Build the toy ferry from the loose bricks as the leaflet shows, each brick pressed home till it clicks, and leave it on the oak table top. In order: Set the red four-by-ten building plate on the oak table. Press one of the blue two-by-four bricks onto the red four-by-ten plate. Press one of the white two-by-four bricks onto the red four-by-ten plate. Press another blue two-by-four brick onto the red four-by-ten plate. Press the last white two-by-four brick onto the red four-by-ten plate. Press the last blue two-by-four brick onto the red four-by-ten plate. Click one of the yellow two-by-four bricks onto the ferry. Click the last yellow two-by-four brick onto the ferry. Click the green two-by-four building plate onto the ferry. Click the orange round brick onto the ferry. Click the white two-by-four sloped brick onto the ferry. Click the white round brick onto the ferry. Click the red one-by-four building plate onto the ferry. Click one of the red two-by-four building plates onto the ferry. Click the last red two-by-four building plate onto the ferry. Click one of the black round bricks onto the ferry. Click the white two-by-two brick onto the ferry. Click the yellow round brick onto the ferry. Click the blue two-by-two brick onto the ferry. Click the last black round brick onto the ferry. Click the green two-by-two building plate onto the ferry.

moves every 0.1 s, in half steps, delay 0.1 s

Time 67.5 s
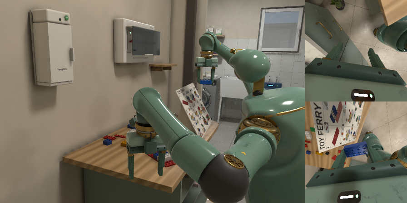C511 R571540567500600500600500509062e630519589 L498592410500600500596500529077e535560353

R493508486500498500500
R483520468500496500500
R471534450500492500500
R464544435500490500500
R459550427500488500500
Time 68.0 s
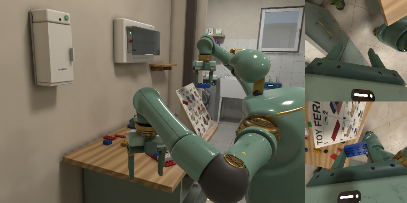C511 R565547557500600501599500514062e620522590 L498592410500600499596500529077e535560353

R457552423498488501500
R457552423498488501500
R457552423498488501500
R456554421498488501500
R454552422498486501500
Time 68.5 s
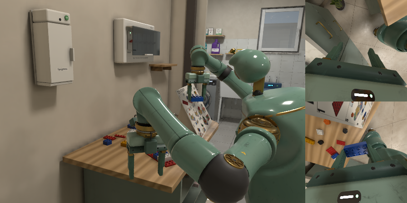C511 R552561536500600500597499525062e599529586 L498592410500600499596500529077e535560353

R454552422498486501500
R454552422498488501500
R454552422501488502500
R457552423501488502500
R456554421499488503500
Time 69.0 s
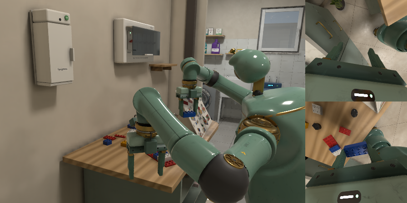C511 R540576515501600501593499537062e579536573 L498592410500600499596500529077e535560353

R454554422498488501500
R454552422498488501500
R453552423499488503500
R454552422499488503500
R456556426499490503500
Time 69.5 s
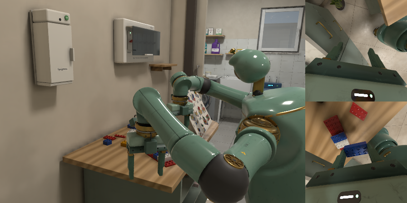C511 R528590493501600500588499547062e565544554 L498592410500600499596500529077e535560353

R460558433499490503500
R467558445499488503500
R477550465499490503500
R489538483501492502500
R495520496
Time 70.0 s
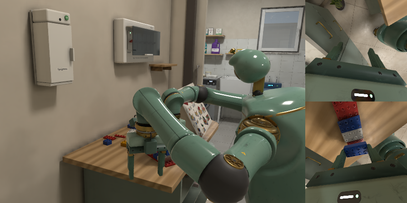C511 R520605481500600500584500555062e559552542 L498592410500600499596500529077e535560353

hold
hold
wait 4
R503508501498500501500
R505516502496500500500
R504518500
